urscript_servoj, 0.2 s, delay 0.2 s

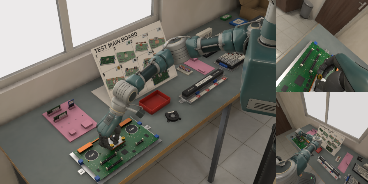R joints 66 11 -85 79 60 -54 11, 538 158 855, -4 -8 -100, 51 86 -9, 12, tips 17 35 124, 24 62 125, 6 61 125, -10 41 57, -22 41 52. Torso joints 731. Base. Camera 188 949 1802, 23 -75 -63, -96 -29 0
servoj([1.1442, 0.1910, -1.4886, 1.3823, 1.0532, -0.9485, 0.1878])
rq_move(224)
set_thumb([0.017, 0.035, 0.124])
set_index([0.024, 0.062, 0.125])
set_middle([0.006, 0.061, 0.125])
set_ring([-0.010, 0.041, 0.057])
set_little([-0.022, 0.041, 0.052])
set_torso([0.731])
set_base([0.000, 0.000, 0.0000])

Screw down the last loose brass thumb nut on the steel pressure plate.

servoj([1.1663, 0.0898, -1.4274, 1.0819, 1.5901, -1.0951, -0.9073])
rq_move(215)
set_thumb([0.015, 0.030, 0.124])
set_index([0.024, 0.061, 0.125])
set_middle([0.006, 0.062, 0.125])
set_ring([-0.009, 0.041, 0.057])
set_little([-0.022, 0.041, 0.051])
set_base([0.000, 0.000, 0.0006])
